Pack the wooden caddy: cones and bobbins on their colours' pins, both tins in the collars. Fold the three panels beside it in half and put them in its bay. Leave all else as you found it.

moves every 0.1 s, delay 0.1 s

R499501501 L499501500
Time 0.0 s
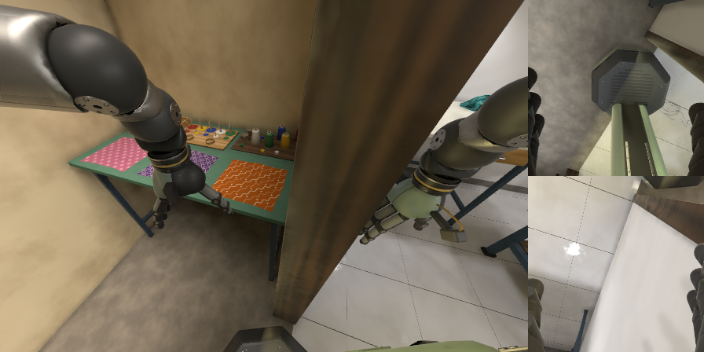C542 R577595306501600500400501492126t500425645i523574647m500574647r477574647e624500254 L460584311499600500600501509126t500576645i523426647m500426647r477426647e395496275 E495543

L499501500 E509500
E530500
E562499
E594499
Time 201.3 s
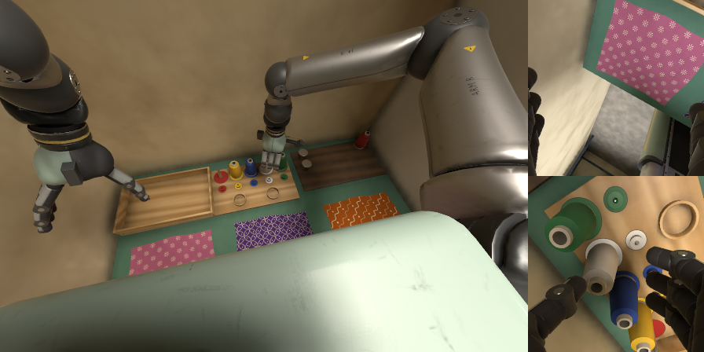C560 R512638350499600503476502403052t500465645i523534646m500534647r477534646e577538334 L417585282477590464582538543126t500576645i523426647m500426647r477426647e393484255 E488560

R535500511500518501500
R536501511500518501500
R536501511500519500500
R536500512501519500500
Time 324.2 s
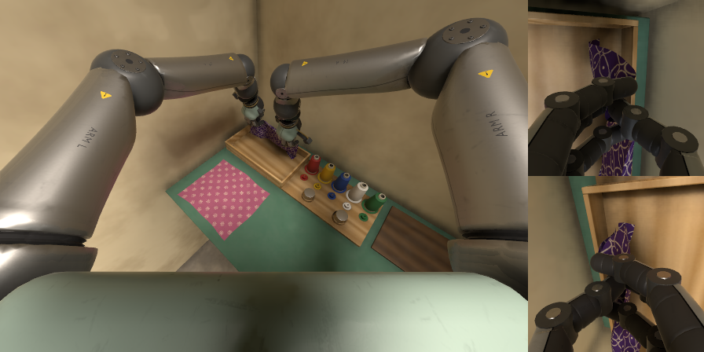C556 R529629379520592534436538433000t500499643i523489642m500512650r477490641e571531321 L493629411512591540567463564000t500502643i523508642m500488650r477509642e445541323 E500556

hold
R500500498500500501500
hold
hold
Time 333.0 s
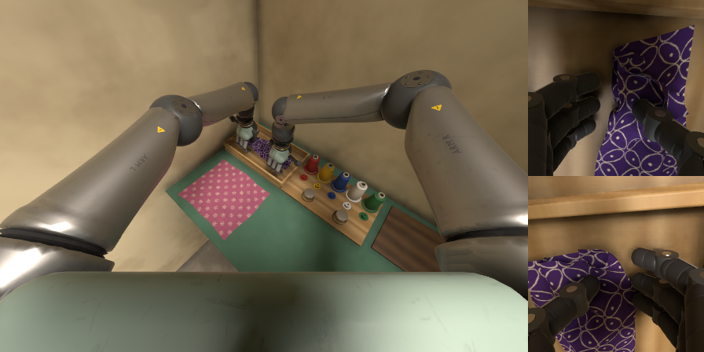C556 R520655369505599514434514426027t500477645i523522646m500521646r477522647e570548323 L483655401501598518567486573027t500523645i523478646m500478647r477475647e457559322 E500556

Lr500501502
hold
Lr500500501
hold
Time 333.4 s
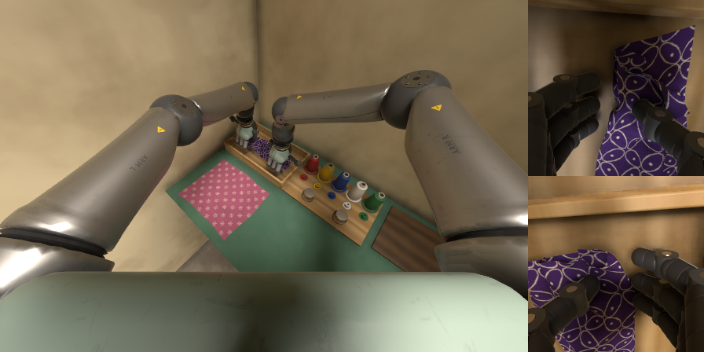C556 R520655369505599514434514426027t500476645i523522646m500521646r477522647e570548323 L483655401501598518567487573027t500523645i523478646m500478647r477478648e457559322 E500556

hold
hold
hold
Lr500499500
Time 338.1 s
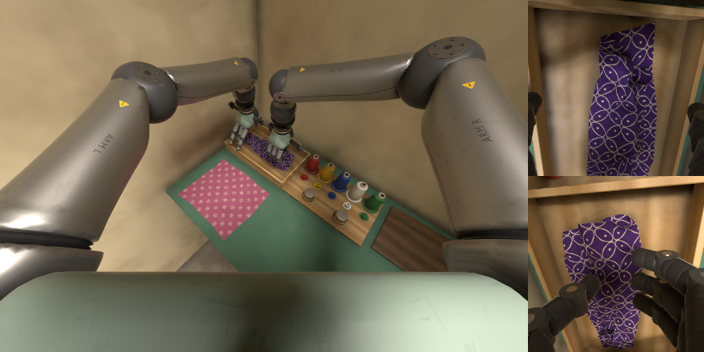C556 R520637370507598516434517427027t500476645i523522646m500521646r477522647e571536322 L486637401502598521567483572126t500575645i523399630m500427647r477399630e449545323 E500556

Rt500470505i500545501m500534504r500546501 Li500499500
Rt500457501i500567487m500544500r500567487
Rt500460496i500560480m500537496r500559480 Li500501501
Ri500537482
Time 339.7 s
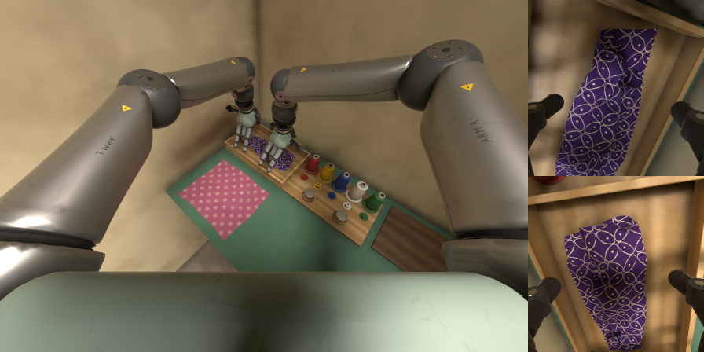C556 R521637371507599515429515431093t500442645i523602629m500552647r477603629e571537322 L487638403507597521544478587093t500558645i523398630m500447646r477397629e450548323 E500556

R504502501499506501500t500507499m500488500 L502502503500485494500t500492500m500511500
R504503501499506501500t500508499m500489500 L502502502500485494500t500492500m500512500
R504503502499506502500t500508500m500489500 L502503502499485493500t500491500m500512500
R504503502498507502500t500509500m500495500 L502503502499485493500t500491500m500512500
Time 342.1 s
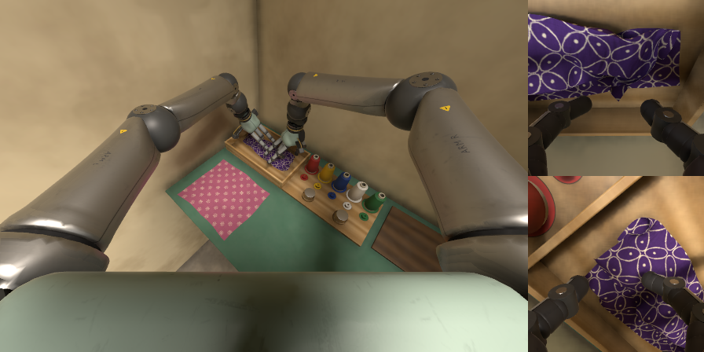C556 R530647377500600500404500472046t500467645i523602629m500530647r477603629e573549322 L491647409526592529431497572042t500531645i523399630m500471647r477401633e443565322 E500556

L500500498
hold
hold
R500502499 L500502499
R501504499500499500500 L501503499
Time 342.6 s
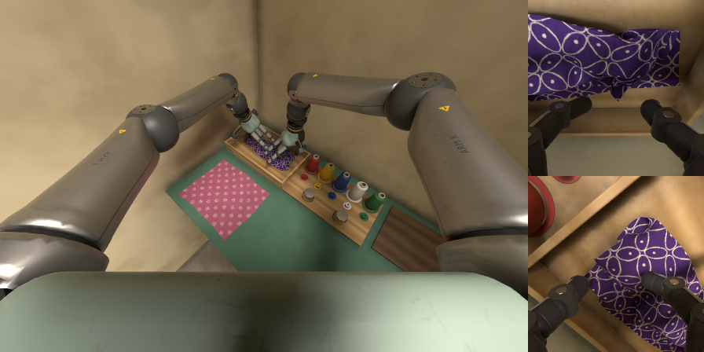C556 R530647377500600500404500472046t500467645i523602629m500530647r477603629e572549322 L491647409526592529431497572042t500531645i523399630m500471647r477401633e443565322 E500556

R501507498500498500500 L502505500
R501509498500498501500 L501507500
R502512498500498501500 L502510500
R503513498500497500500 L503511501
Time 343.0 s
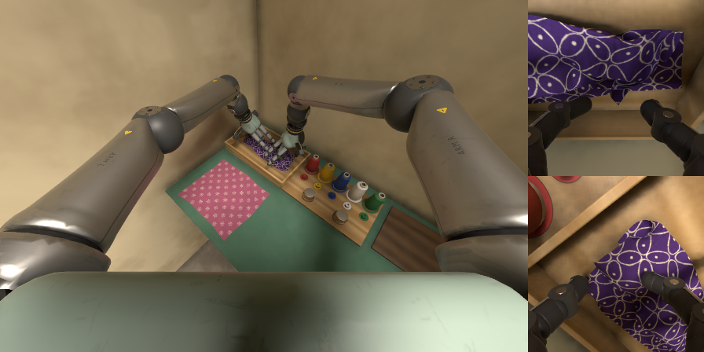C556 R530650376500600500405500470046t500467645i523602629m500530647r477603629e573550322 L492649409526592529431497572042t500531645i523399630m500471647r477401633e445566322 E500556

R503512498501497500500 L502510501
R502510499501498500500 L502508500
R501507498500498500500 L501506499
R500505498 L501504499
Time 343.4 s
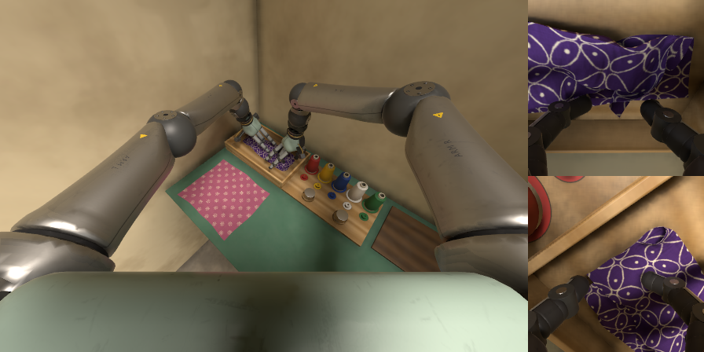C556 R531655376500600501406500466046t500467645i523602629m500530647r477603629e573553322 L493654410526592529431497572042t500531645i523399630m500471647r477401633e452568321 E500556

hold
R500501499
hold
hold
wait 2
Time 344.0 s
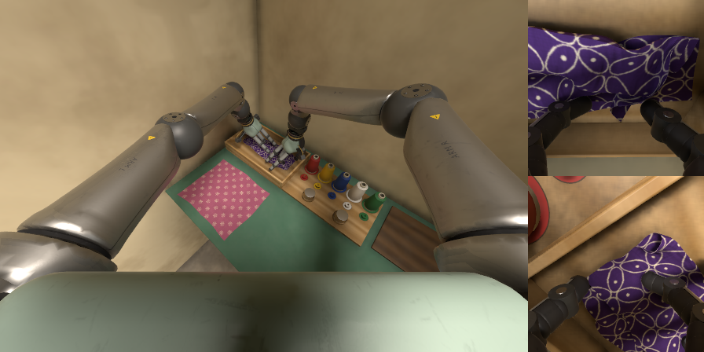C556 R532656376500600500406500465046t500467645i523602629m500530647r477603629e573554322 L493655411526592529431497572042t500531645i523399630m500471647r477401633e455568320 E500556

L499499497
hold
hold
hold
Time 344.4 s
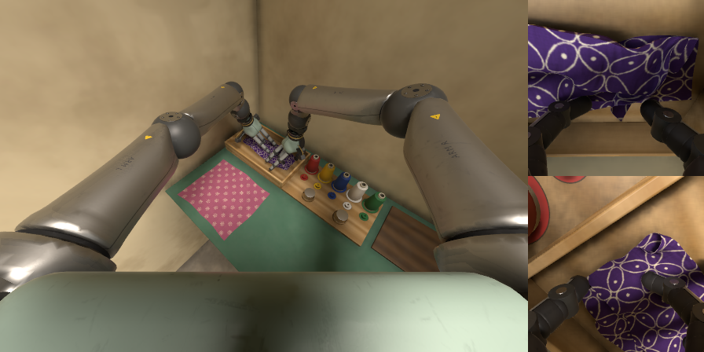C556 R532656376500600500406500465046t500467645i523602629m500530647r477603629e573554322 L493655411526592529431497572042t500531645i523399630m500471647r477401633e454568321 E500556

Lt500498500m500502500
Lt500499500
Lt500494499i500501500m500509498r500497498
Lt500498500i500499499m500502500r500496496
Lt500495499i500499499m500507499r500497497
Lt500500501m500498501r500497498
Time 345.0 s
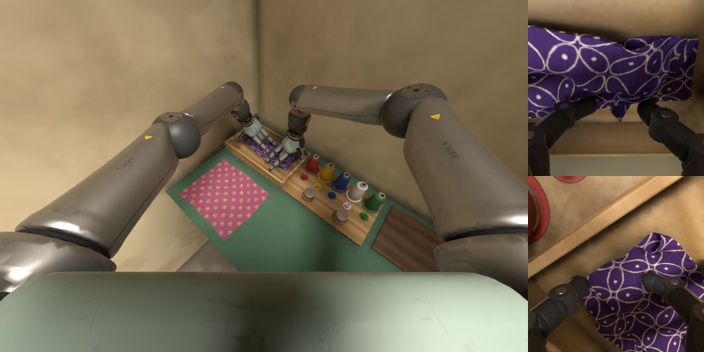C556 R532656376500600500406500465046t500467645i523602629m500530647r477603629e573554322 L493655411526592529431497572034t500528644i523401632m500476646r477400631e454568321 E500556

Lt500499501i500497497m500500501
Lm500500501
Lt500496499i500498498m500507499r500502501
Lt500498500i500497497m500501500r500500499
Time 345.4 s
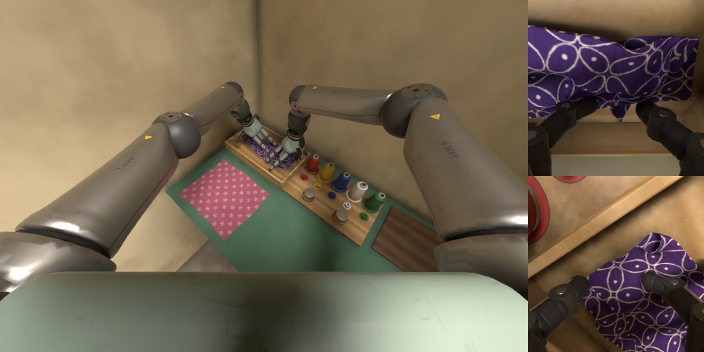C556 R532656376500600500406500465046t500467645i523602629m500530647r477603629e573554322 L493655411526592529431497572033t500527645i523401632m500476647r477398630e454568321 E500556

Lt500496500m500502500
Lt500494499i500497497m500507498r500498498
Lt500499500i500496496m500501500r500496496
Lt500498500m500502500
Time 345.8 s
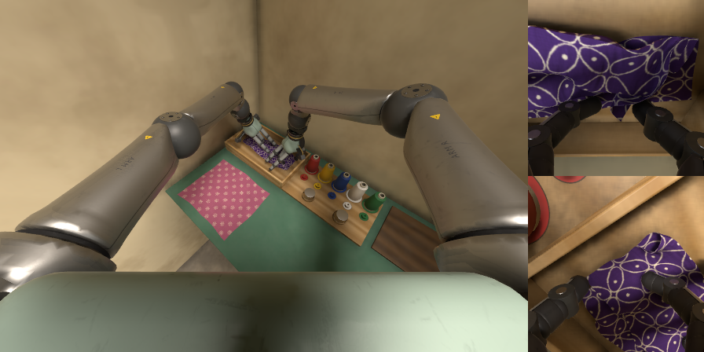C556 R532656376500600500406500465046t500467645i523602629m500530647r477603629e573554322 L493655411526592529431497572024t500523645i523401633m500481646r477402633e454568321 E500556

Li500496496m500499501
hold
Lt500496499i500497497m500506498r500496497
Lt500499500i500496496m500501500r500495496
Lt500498500m500502500
Lt500493498i500497498m500509497r500501500
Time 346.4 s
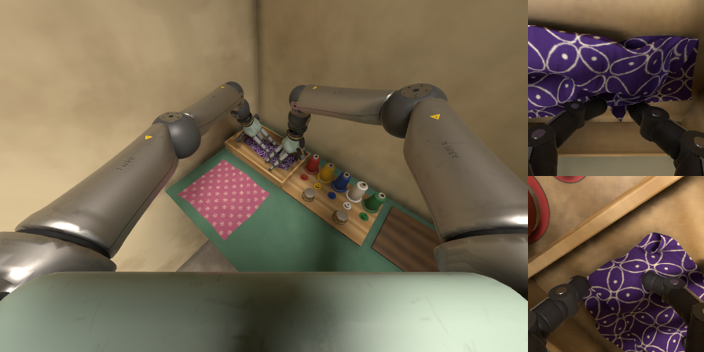C556 R532656376500600500406500465046t500467645i523602629m500530647r477603629e573554322 L493655411526592529431497572017t500520644i523402633m500485645r477399631e454568321 E500556

Lt500498501i500495496m500500501r500499499
Lt500499500m500500501
Lt500497499i500499499m500504499r500498498
Lt500500501i500499499m500499501r500497497
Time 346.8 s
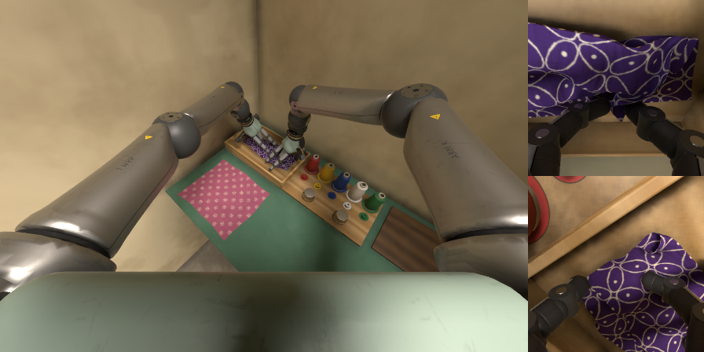C556 R532656376500600500406500465046t500467645i523602629m500530647r477603629e573554322 L493655411526592529431497572012t500517645i523399630m500487646r477401632e454568321 E500556

Lt500498500m500502500
Lt500494498i500501500m500508497r500499499
Lt500498500i500498498m500501500r500496497
Lm500501500
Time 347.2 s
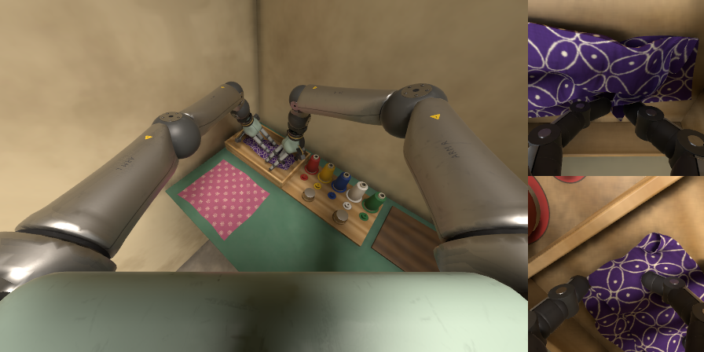C556 R532656376500600500406500465046t500467645i523602629m500530647r477603629e573554322 L493655411526592529431497572007t500515644i523400632m500490645r477401633e454568321 E500556

Lt500495499i500498498m500506498r500498498
Lt500489496i500501501m500516493r500503503
Lt500487494i500505504m500518491r500506505
Lt500488495i500506504m500516492r500506505
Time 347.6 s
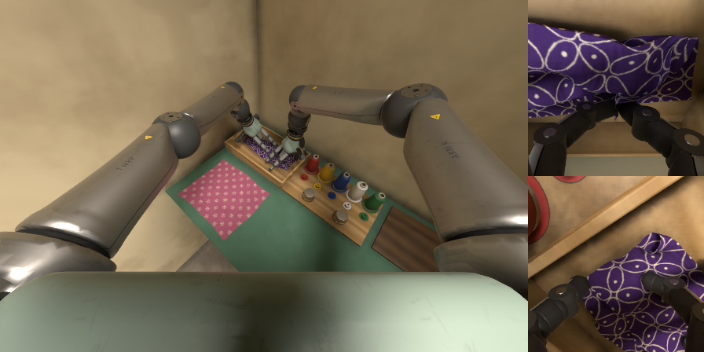C556 R532656376500600500406500465046t500467645i523602629m500530647r477603629e573554322 L493655411526592529431497572000t500511644i523403634m500495644r477400631e454568321 E500556

Li500506504r500506505
Li500506504r500507505
Li500507504r500506504
Li500507504m500516492
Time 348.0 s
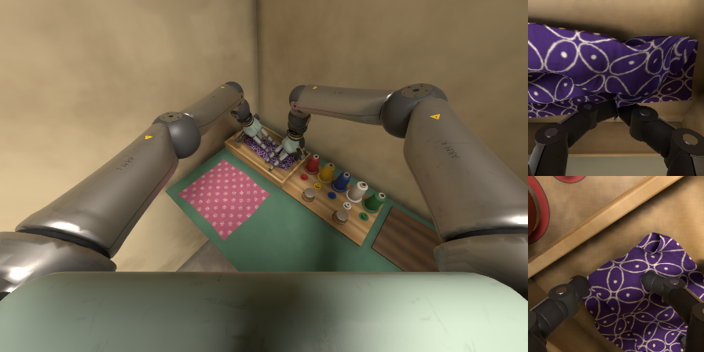C556 R532656376500600500406500465046t500467645i523602629m500530647r477603629e573554322 L493655411526592529431497572000t500510643i523409638m500496644r477407637e454568321 E500556

Li500506503r500505503
Li500506503r500505503
Li500505503r500505503
Li500505502
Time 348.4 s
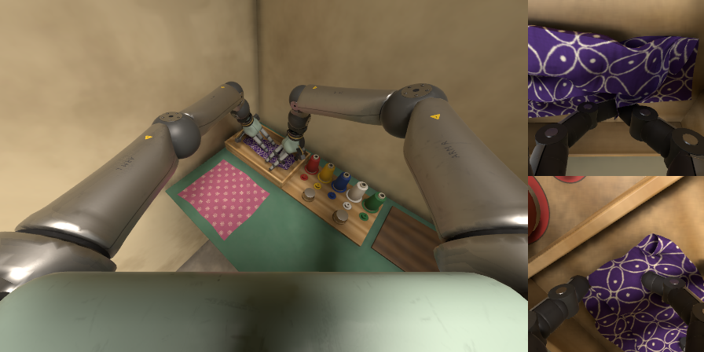C556 R532656376500600500406500465046t500467645i523602629m500530647r477603629e573554322 L493655411526592529431497572000t500510643i523417642m500496644r477413641e454568321 E500556

Lr500503501
hold
R500499499500499500500 L499499498i500503501r500502501
R500497499500498500500 L499496498501501500500r500504501
R500494499501496499500 L498492499501502501500i500502501
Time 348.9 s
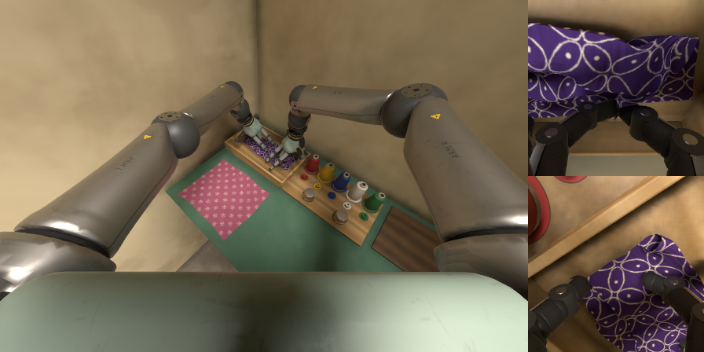C556 R532656376499600500407500464046t500467645i523602629m500530647r477603629e573554322 L493654410526592529431497572000t500510643i523421644m500496644r477418644e453568321 E500556

R500492499501494499500e498489501 L498488498500502501500r500503501
R501489499501492499500e498486501 L499484498500503501500
R500486500501491498500e497488500 L498483498501503502500e493489503
R500487500501491498500 L498484498501503502500
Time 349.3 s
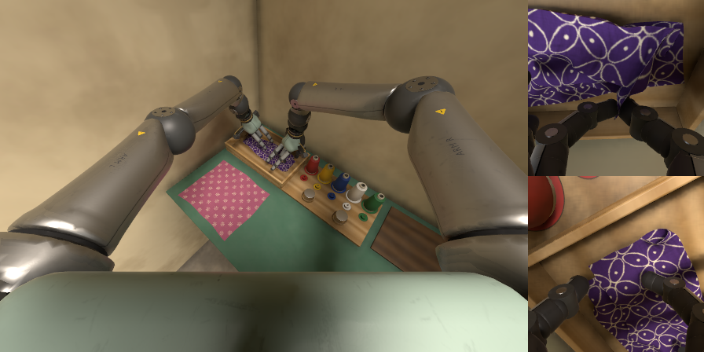C556 R532653376501600502411502455046t500467645i523602629m500530647r477603629e573551322 L493650411526592528434495575000t500510643i523422645m500496644r477422645e451566321 E500556

R500489499500492499500 L496486498500503501500
R500491500500495499500 L498488499
R501495499500496499500 L499493498500501501500
L500496498
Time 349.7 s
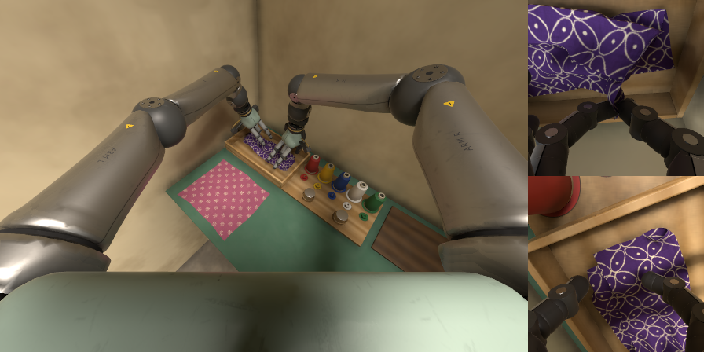C556 R532647377503600502416503446046t500467645i523602629m500530647r477603629e573546322 L492643411525593528437494577000t500510643i523422645m500496644r477422645e448561322 E500556

hold
hold
hold
hold
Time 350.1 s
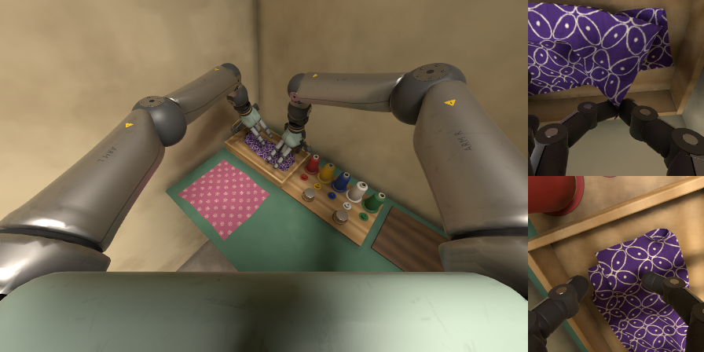C556 R532647377503600502416503445046t500467645i523602629m500530647r477603629e573545322 L492642411525593528437493577000t500510643i523422645m500496644r477422645e448560322 E500556

hold
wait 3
R499499499501499501500 L500499498501501500500
R499498498502499501500 L499496498
R499498498503499501500 L499493497501501499500
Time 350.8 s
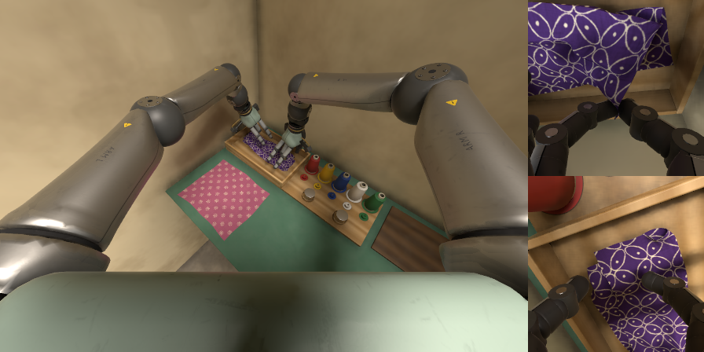C556 R532646377502600503417503444046t500467645i523602629m500530647r477603629e573545322 L491642411525593528438493578000t500510643i523422645m500496644r477422645e447560322 E500556

R499497498503498502500 L499491497501501499500
R498497499503497502500 L499489497501502499500
R498496499504497502500 L500486497501503500500
R498495499505497503500 L499484496502503500500
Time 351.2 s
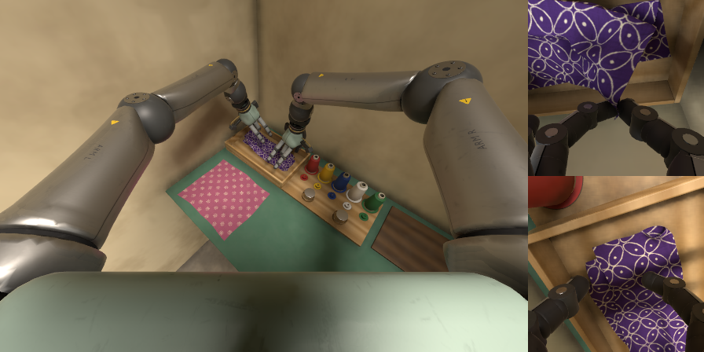C556 R531645376500600507419504442046t500467645i523602629m500530647r477603629e577544321 L491637410526592529439492579000t500510643i523422645m500496644r477422645e442559323 E500556

R498494498505496504500 L499481495502503499500
R497495498506496504500 L498478496502504499500
R496495498507496504500 L499476496502505499500
R495494499508495505500 L499473495503505499500
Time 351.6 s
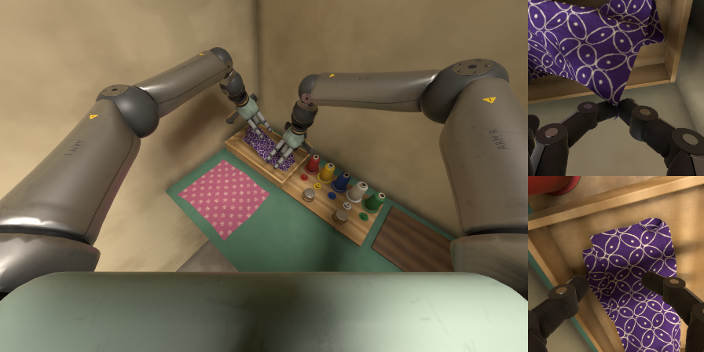C556 R530643376493599516422505438046t500467645i523602629m500530647r477603629e584543320 L491628409529591530444490582000t500510643i523422645m500496644r477422645e436555323 E500556

R495494499508494505500 L498470495503505499500
R495494499509495506500 L499468495503505499500
R495495500509497506500 L500467494504506498500
R495496500509498506500 L499467494504506499500
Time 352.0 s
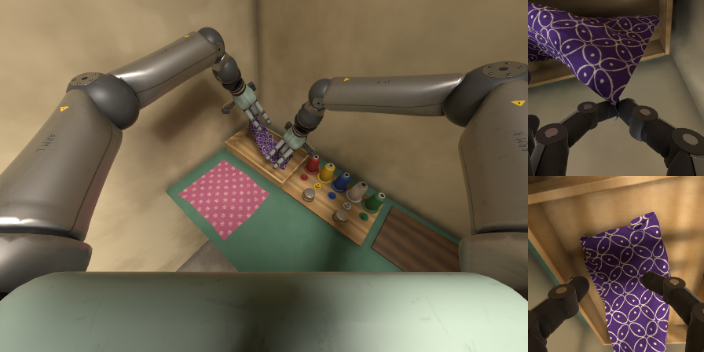C556 R528640377484595528426507433046t500467645i523602629m500530647r477603629e593542317 L491614408533589533450487586000t500510643i523422645m500496644r477422645e429549322 E500556

R494496500509498506500 L499468495504505499500
R495497500508498506500 L500470495504504499500
R496498500508499506500 L499473495504504499500
R495498500507499505500 L500477495503504499500
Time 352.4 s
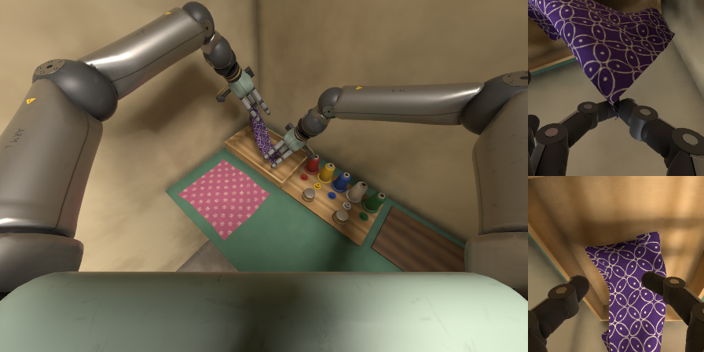C556 R525638377475589539428509432046t500467645i523602629m500530647r477603629e600544313 L491601406536586536456482588000t500510643i523422645m500496644r477422645e422543321 E500556

R495498500506499504500 L500479496502503500500
R496499501505499503500 L500482497502503500500
R497500500504499503500 L500485497502502500500
R498499500504499502500e504499497 L500488497502502500500
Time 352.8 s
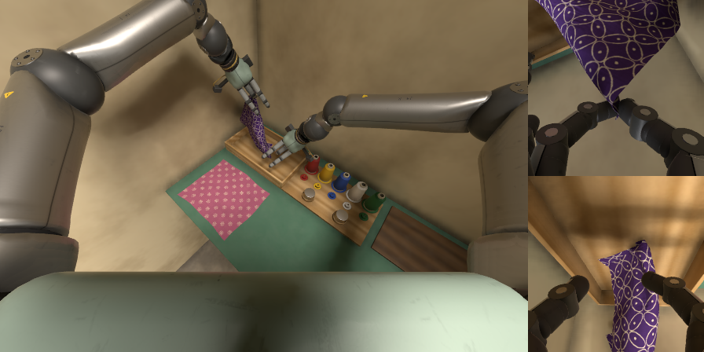C556 R523637378469584545428511432046t500467645i523602629m500530647r477603629e605547311 L491592405539585537461479590000t500510643i523422645m500496644r477422645e420539320 E500556

R498499500503499502500 L500490497
L499493498501501499500
R499501499501500501500 L500495498
L500498498
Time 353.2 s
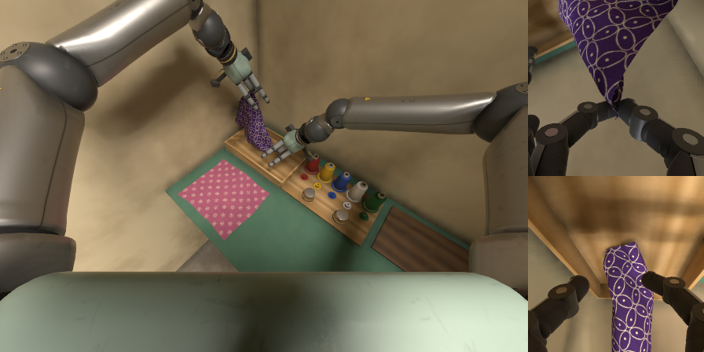C556 R522636379467581548428511431046t500467645i523602629m500530647r477603629e606546310 L490587404540584538462478590000t500510643i523422645m500496644r477422645e418537319 E500556

hold
hold
hold
hold
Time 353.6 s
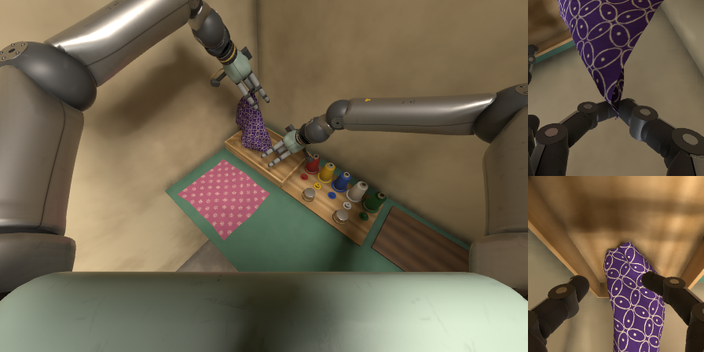C556 R522637378466581548428511431046t500467645i523602629m500530647r477603629e606547310 L491587404540584538462478590000t500510643i523422645m500496644r477422645e418537319 E500556

L500501500
hold
hold
hold
